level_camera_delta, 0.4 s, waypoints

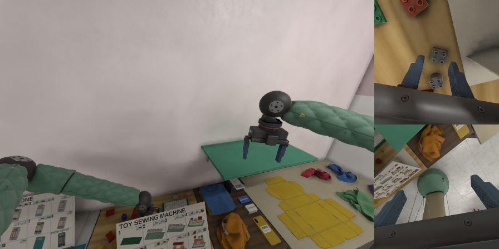R 290 293 411, 0 100 0, 99 0 -17, 110. L -231 816 474, 0 100 0, -29 0 -96, 41. Base. Camera 874, 0 35 94, 100 0 0

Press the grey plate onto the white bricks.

R501501502 L493510495500501501500 B500500500
